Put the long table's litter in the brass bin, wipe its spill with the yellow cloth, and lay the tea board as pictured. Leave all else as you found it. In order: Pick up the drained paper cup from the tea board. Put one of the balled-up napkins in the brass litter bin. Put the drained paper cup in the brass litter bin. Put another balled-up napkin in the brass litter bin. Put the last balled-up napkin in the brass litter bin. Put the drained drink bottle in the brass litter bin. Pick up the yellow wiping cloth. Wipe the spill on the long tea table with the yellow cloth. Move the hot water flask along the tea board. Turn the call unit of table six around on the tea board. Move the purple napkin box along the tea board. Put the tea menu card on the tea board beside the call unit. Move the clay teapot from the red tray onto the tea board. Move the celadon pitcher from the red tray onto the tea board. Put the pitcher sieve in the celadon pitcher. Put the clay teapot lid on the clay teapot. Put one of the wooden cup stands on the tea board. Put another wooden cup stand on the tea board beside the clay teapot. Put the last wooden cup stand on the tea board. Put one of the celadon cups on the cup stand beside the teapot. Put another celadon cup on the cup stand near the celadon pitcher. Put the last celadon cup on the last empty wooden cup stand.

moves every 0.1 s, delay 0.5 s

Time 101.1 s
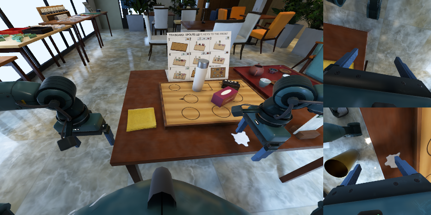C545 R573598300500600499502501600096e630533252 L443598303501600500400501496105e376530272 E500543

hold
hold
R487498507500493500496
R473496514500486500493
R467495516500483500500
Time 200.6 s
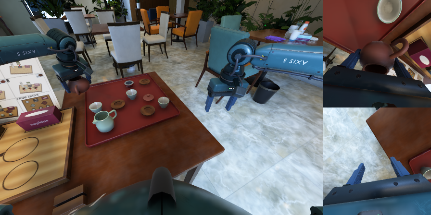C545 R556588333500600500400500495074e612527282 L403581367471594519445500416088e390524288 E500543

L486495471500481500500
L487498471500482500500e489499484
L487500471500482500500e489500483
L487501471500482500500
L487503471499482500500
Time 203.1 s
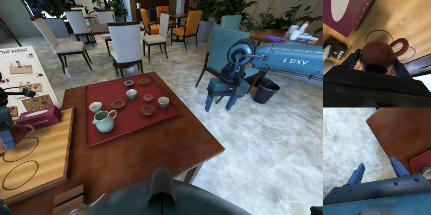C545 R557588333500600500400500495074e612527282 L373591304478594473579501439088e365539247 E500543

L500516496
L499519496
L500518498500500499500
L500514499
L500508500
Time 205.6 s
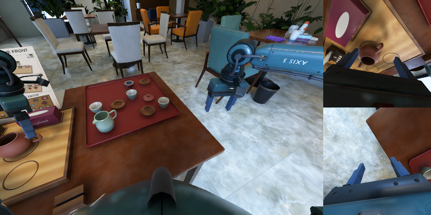C545 R556588333500600500400500495074e612527282 L392585313484596479580501440096e369532257 E500543

L549497519507499495500
L548499519506499495500
L546500518506499496500
L536502514505499497500
L523505509504499497500
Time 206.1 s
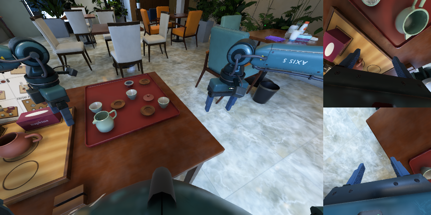C545 R556588333500600500400500495074e612527282 L419583322492599490582501443092e376525270 E500543

L512506506e505498505
L506506503
L502504501
hold
L500501500
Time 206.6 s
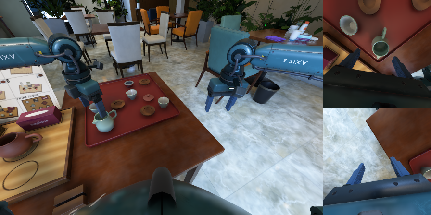C545 R556588333500600500400500495074e612527282 L440584330499600499583501444092e384522281 E500543

hold
hold
hold
L499511498
L498521496500500499500
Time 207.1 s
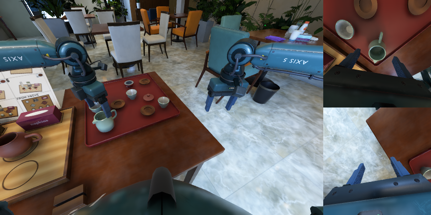C545 R556588333500600500400500495074e612527282 L442585331499600500583500444092e386522282 E500543

L498525497
L500524499
L501525500
L500524500
L500519500
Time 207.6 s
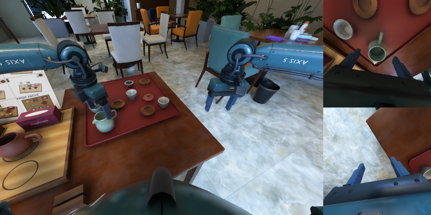C545 R556588333500600500400500495074e612527282 L441590330500600500583500444092e385524282 E500543

L500513500501500500500
L500508500
L500504500
hold
hold
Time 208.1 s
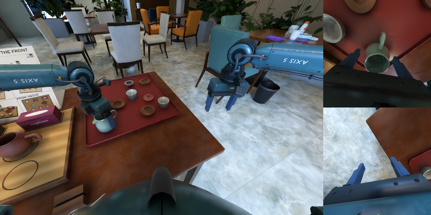C545 R557588333500600500400500495074e612527282 L441602330500600500583500444092e385529284 E500543

L500500500500500500468
hold
hold
hold
hold
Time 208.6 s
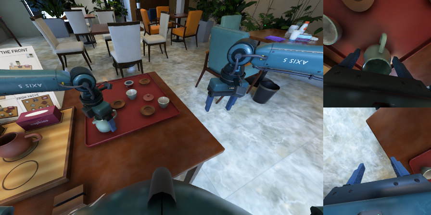C545 R556588333500600500400500495074e612527282 L441605330500600500583500444092e385530284 E500543

hold
hold
hold
L491483496500501500490e493493490
L480466492500503500500e485489478
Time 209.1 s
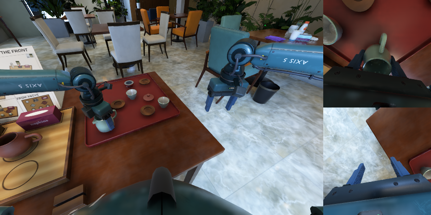C545 R556588333500600500400500495074e612527282 L441605330500600500583500444068e385530284 E500543

L468465487500505500500e479493468
L459475482499506500500e476502462
L454479481499506500500e476506458
L454479480500506500500
L455479480499506501500
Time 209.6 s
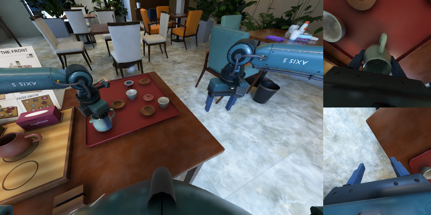C545 R556588333500600500400500495074e612527282 L437598328500600501582500443068e382528280 E500543

L454479480499506501500
L453480480500506501500
L453481480500506501500
L453482481499506501500
L452485480499506501500
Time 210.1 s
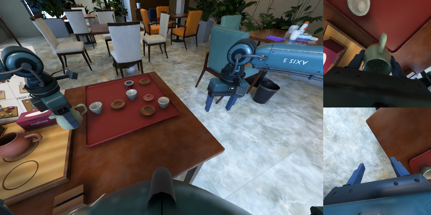C545 R556588333500600500400500495074e612527282 L413585318501600500575500434068e369532258 E500543

L451489479499507500500
L450494479499506500500
L450499479500506501500
L450503479500506501500
L450508479499506501500
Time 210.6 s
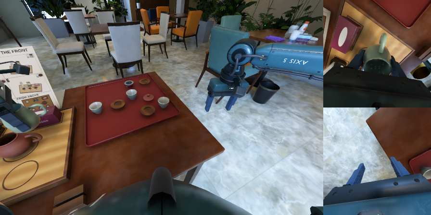C545 R556588333500600500400500495074e612527282 L388575308500600500567500426068e364541240 E500543

L451511480499507501500
L451512480500507501500e502503484
L451512479500506501500e502499485
L451513479500506501500
L450513480500506501500
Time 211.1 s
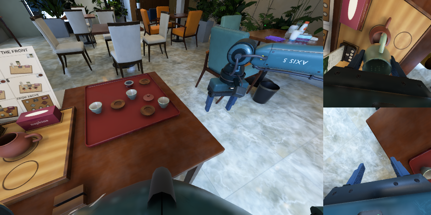C545 R556588333500600500400500495074e612527282 L361576297501600500558499418068e364549228 E500543

L451513480499506501500
L454512480499506501500
L466513486500505501500
L480513492500503501500
L491511497500502501500
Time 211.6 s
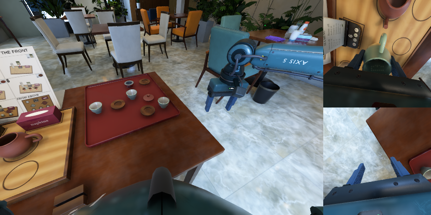C545 R557588333500600500400500495074e612527282 L334583287501600500547500412068e365550222 E500543

L497508500500501501500
L499505500
hold
L500500500
L500500500
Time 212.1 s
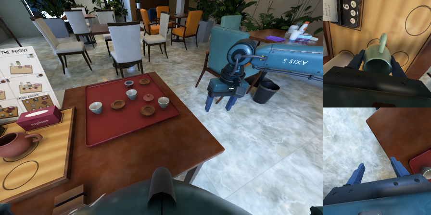C545 R557588333500600500400500495074e612527282 L319590281501600500540500409068e365548223 E500543

hold
hold
L499507499500501500500e501505499
L499514498
L499518499
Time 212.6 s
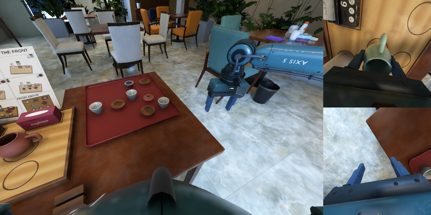C545 R556588333500600500400500495074e612527282 L319591281500600500540500408068e365548223 E500543

L500516499
L500512499
L500508500
L500505501
L500503501500500501523
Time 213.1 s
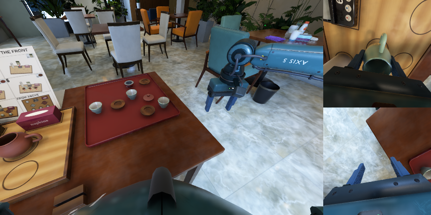C545 R556588333500600500400500495074e612527282 L318596280500600500539500408068e365550222 E500543

hold
hold
hold
hold
hold
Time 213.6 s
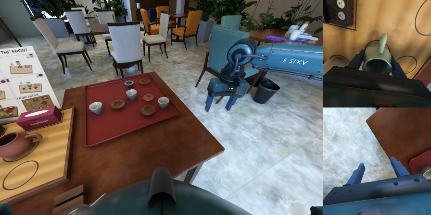C545 R556588333500600500400500495074e612527282 L318601280500600500539500408070e365550222 E500543

hold
hold
R495505516505505500485 L500478500
R491510532511511500470 L503456501500501500500
R490513539513513500500 L514456508499506501500
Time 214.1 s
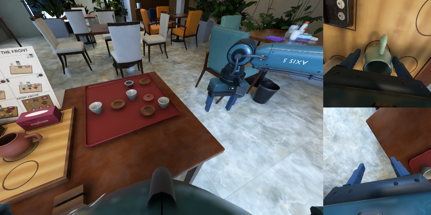C545 R556588333500600500400500495074e612527282 L318601280499600500539500408091e365550222 E500543

R490512539513512500464 L526468515498511503497e499500505
R490512538513512499500 L536483522498514504500
R491511537513512498500 L542494526499515504500
R493508529511510498500 L545499527499515504500
R495505520508507499500 L546500527499515504500
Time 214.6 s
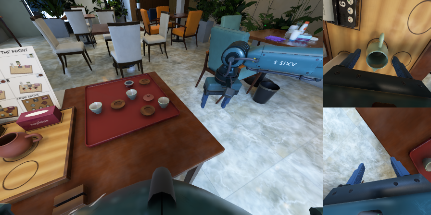C545 R554591344501599512400500508074e608528286 L321587282498600500536500407091e365548223 E500543

R497503512504504499500 L545500527500516505500
R498502507503502499500 L546500528500516505500
R499501504 L545500528500515504500
L545500528500516504497
L545500529501516504500
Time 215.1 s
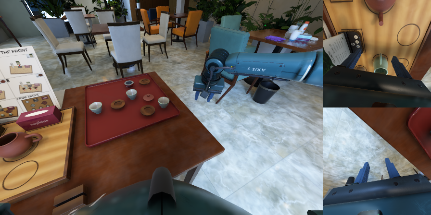C545 R550596360508595531404500526038e600530293 L343582294489599499510500400088e365548225 E500543

R500500500 L545500529501515504500
L545500530502515504500
L543501531502516504500
R500500500500501500500e500501500 L541502533502516504500e506486537
Re499497500 L539503536502515504497e509484539
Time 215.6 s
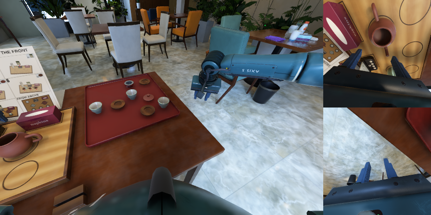C545 R549597362509594533404500528038e599531294 L368582309480598504479500402085e364543235 E500543

L537503540503515505500
L534506542503515504495
L532507544503516504500
L529507545504516504500
L527508546504516503500
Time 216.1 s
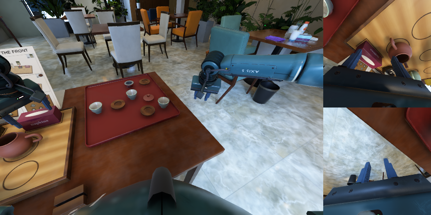C545 R549597362510594533404500529038e598530294 L392583326474596514452500412085e367537255 E500543

L527508547504515503500e522497533
L527509548504515503500e525497533
L527508548505516503500
L526508548505516503500
L526508548505516502500
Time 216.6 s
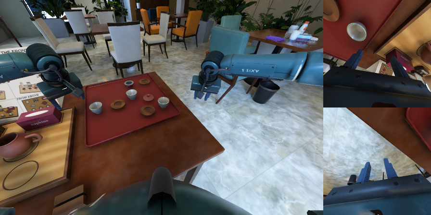C545 R549597362510594533404500529038e598530294 L409587350473592527429500430080e378534276 E500543

L527508548505516502500
L527508547506515502500
L528508547506515502500
L526508545505515502500
L520506536504512501500
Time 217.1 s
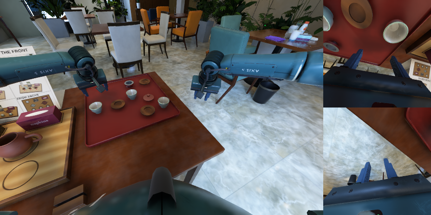C545 R549597362510594533404500529038e598530294 L425592376479589541411500454080e393534293 E500543

L512504524504508500500
L506502514503504500500
L504501509501503500500
L502501505
hold
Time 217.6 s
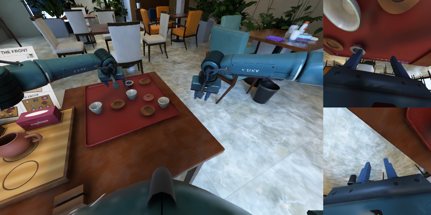C545 R549597362510594533404500529038e598530294 L440596399488584553402500479080e411540304 E500543

L500500501501500500500
hold
hold
hold
B501497500
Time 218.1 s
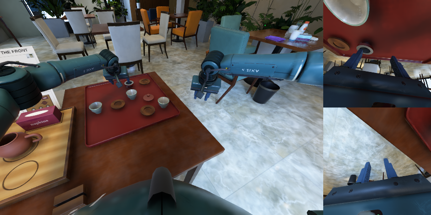C545 R549597362510594533404500529038e598530294 L442597403491583555401500484080e415542306 E500543

B505491498
B510484496
L501500500 B512481495
B510485496
B505493498
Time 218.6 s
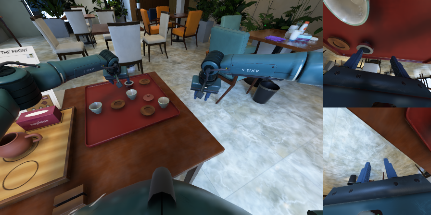C545 R549597362510594533404500529038e599530294 L442597404491583556401501484080e415542306 E500543

hold
hold
hold
hold
hold
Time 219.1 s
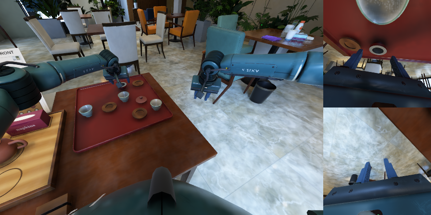C545 R549597362510594533404500529038e598530294 L442597403491583556401500484080e415542306 E500543

L497509506
L494517511
L495517510
L498510507
L499506504
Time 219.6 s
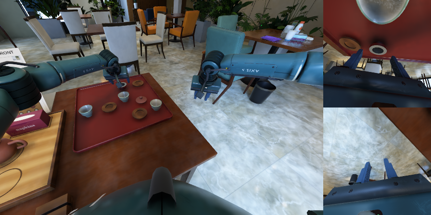C545 R549597362510594533404500529038e598530294 L442597404491583556401501484080e415542306 E500543

L500504503
hold
hold
hold
L499500500500500501469
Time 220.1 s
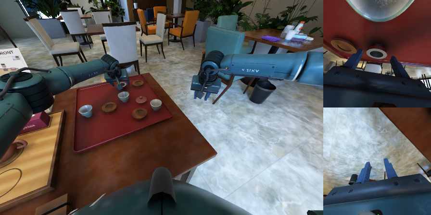C545 R549597362510594533404500529038e598530294 L440604408491583556401501484080e420547308 E500543

hold
L500500500500500500500
hold
hold
hold
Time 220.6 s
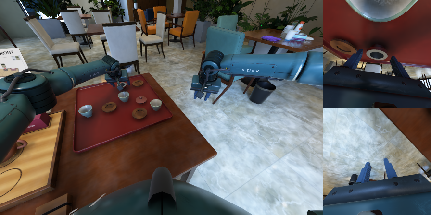C545 R549597362510594533404500529038e598530294 L440604408491583556401500484078e421547308 E500543

hold
hold
L494483491500496500490
L486468480500492500500
L478469467500488500500
